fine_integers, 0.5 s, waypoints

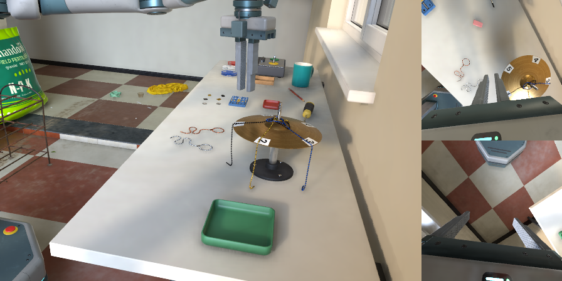R 691 -4 958, 0 0 -100, 0 100 0, 128. L 519 746 910, 5 5 -100, 95 30 6, 17. Camera 1218 159 1153, -75 53 -40, 55 83 6
69117,-387,95848,11,-31385,30,12800,51877,74604,91033,18546,25190,1120,1739

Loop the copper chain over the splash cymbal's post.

69107,-378,95846,16,-31401,18,12800,42302,75225,81505,16644,26662,26,2046
